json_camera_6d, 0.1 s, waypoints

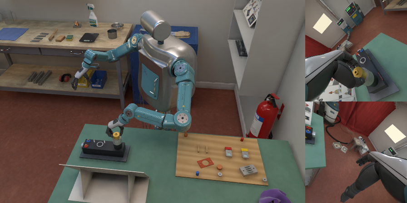R -488 -114 1772, 1 77 64, -83 37 -43, 96, tips 15 -12 123, 21 106 124, 4 106 125. L -216 196 1503, 2 78 63, 100 -2 -1, 32, tips 16 -23 124, 24 -69 125, 6 -70 125. Base. Camera 1283, -1 -77 -64
{"right": {"position": [-0.488, -0.114, 1.772], "rotation": [0.564, 0.520, -0.642, -0.826, 0.368, -0.428], "gripper": 0.096, "thumb": [0.015, -0.012, 0.123], "index": [0.021, 0.106, 0.124], "middle": [0.004, 0.106, 0.125]}, "left": {"position": [-0.216, 0.196, 1.503], "rotation": [-0.004, -0.628, 0.778, 1.000, -0.021, -0.012], "gripper": 0.032, "thumb": [0.016, -0.023, 0.124], "index": [0.024, -0.069, 0.125], "middle": [0.006, -0.070, 0.125]}, "base": [0.000, 0.000, 0.000]}

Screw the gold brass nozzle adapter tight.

{"right": {"position": [-0.489, -0.113, 1.772], "rotation": [0.564, 0.520, -0.642, -0.826, 0.368, -0.427], "gripper": 0.096, "thumb": [0.015, -0.012, 0.123], "index": [0.021, 0.106, 0.124], "middle": [0.004, 0.106, 0.125]}, "left": {"position": [-0.217, 0.196, 1.502], "rotation": [0.403, -0.588, 0.701, 0.915, 0.240, -0.325], "gripper": 0.017, "thumb": [0.017, -0.044, 0.119], "index": [0.023, -0.060, 0.123], "middle": [0.006, -0.061, 0.122]}, "base": [0.000, 0.000, 0.001]}
